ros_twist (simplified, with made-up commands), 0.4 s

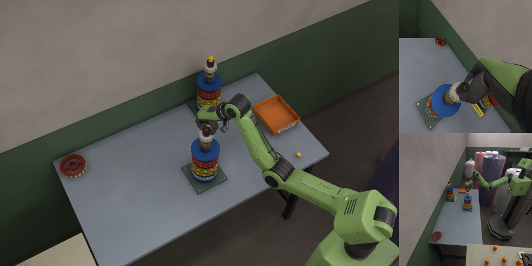R 693 -35 331, 1 -1 -100, 96 28 1, 15, tips 13 27 124, 15 69 125, 6 45 63, -10 43 56. Base. Camera 41 610 1590, 43 -40 -81, -66 -75 2

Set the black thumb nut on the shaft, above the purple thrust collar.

twist: {linear: {x: 0.000, y: 0.001, z: -0.001}, angular: {x: 0.00, y: 0.00, z: 0.00}}
gripper: {position: 0.022}
thumb: {thumb_x: 0.000, thumb_y: -0.010, thumb_z: 0.000}
index: {index_x: -0.001, index_y: 0.016, index_z: 0.000}
middle: {middle_x: 0.000, middle_y: 0.000, middle_z: 0.000}
ring: {ring_x: 0.000, ring_y: 0.000, ring_z: 0.000}
cmd_vel: {linear: {x: 0.000, y: 0.000}, angular: {z: 0.000}}
